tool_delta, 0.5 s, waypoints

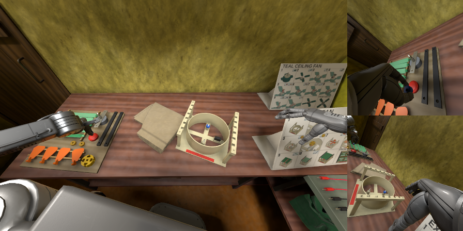R 389 335 234, -25 95 17, -45 -27 85, 81, tips 13 -10 103, 18 89 104, 3 90 105, -11 90 102, -24 88 86. L -401 493 329, -1 100 1, 59 1 -81, 8, tips 13 -24 104, 13 -51 105, 6 -37 53, -9 -36 47, -18 -35 43. Base. Head 14 49. Camera 1418, 0 75 66, 100 0 0

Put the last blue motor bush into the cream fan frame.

L677633463498502545492t501489497i501511497m500500501r500500500l500501500 B500500500
